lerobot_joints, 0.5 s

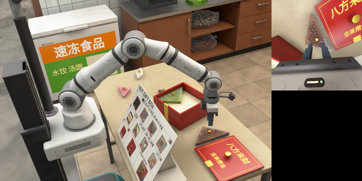R joints 25 47 78 0 54 -1, 641 -275 102, 0 0 -100, -42 -91 0, 27. Torso joints 494. Base. Camera 42 -1162 983, 23 81 -55, 94 -33 -9
{"j1.pos": 25.3, "j2.pos": 47.1, "j3.pos": 78.3, "j4.pos": -0.1, "j5.pos": 54.5, "j6.pos": -0.6, "grip.pos": 24, "t1.pos": 494.2, "forward.pos": 0.0, "left.pos": 0.0, "turn_left.pos": 0.0}

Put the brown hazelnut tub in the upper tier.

{"j1.pos": 25.3, "j2.pos": 51.6, "j3.pos": 79.4, "j4.pos": 0.3, "j5.pos": 48.6, "j6.pos": -0.5, "grip.pos": 24, "t1.pos": 494.3, "forward.pos": 0.1, "left.pos": 0.0, "turn_left.pos": 0.0}
